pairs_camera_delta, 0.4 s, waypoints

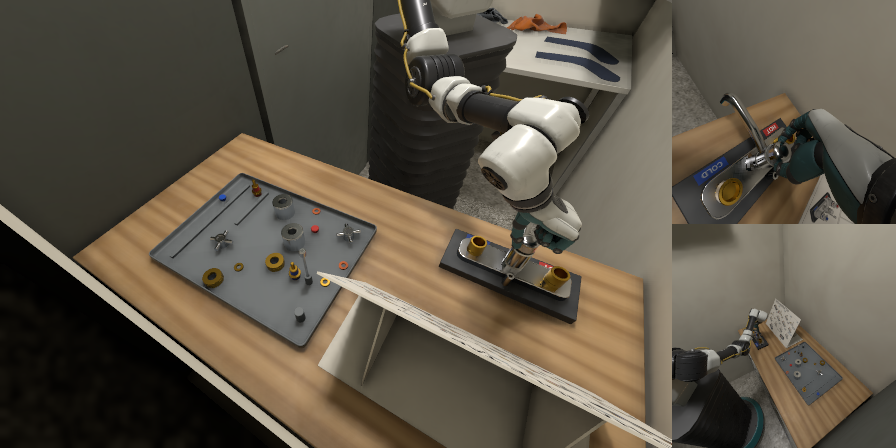R 361 32 570, 5 65 76, 99 5 -10, 15, tips 10 26 125, 20 67 125, 6 45 69, -10 42 62, -22 41 56. Base. Camera 589, -4 -65 -76

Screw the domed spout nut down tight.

position x=+0 y=+0 z=+0 rotation rx=+0.0 ry=+0.0 rz=+0.1 grip=+4 thumb thumb_x=+8 thumb_y=-3 thumb_z=-1 index index_x=-6 index_y=+5 index_z=+0 middle middle_x=+0 middle_y=+0 middle_z=-1 ring ring_x=+0 ring_y=+0 ring_z=+0 little little_x=+1 little_y=+0 little_z=-1 | base forward=+0 left=+0 turn_left=+0.0
